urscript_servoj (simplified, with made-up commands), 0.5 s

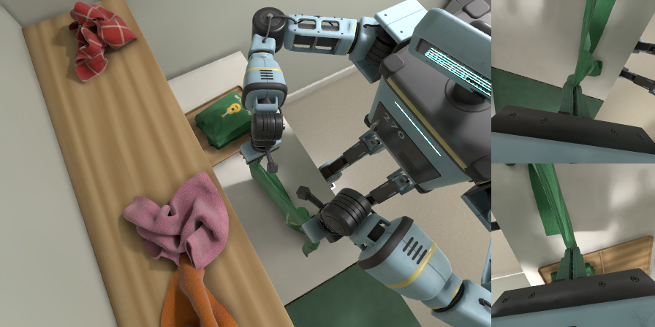R joints 111 41 -90 106 -95 86 -28, 500 -179 222, 11 2 -99, 99 4 11, 3. L joints 130 26 -100 102 -78 84 -13, 476 87 303, 8 0 -100, -100 -6 -8, 4. Torso joints 452. Base. Camera 679 77 1044, -17 -30 -94, -88 47 0
right: servoj([1.9432, 0.7155, -1.5789, 1.8466, -1.6628, 1.5033, -0.4805])
right: rq_move(247)
left: servoj([2.2769, 0.4555, -1.7519, 1.7737, -1.3559, 1.4648, -0.2286])
left: rq_move(246)
set_torso([0.452])
set_base([0.000, 0.000, 0.0000])

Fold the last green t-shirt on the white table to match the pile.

right: servoj([1.8819, 0.6838, -1.6063, 1.7681, -1.8087, 1.3861, -0.5273])
right: rq_move(252)
left: servoj([2.2209, 0.4390, -1.8260, 1.7334, -1.5452, 1.3506, -0.2468])
left: rq_move(251)
set_torso([0.451])
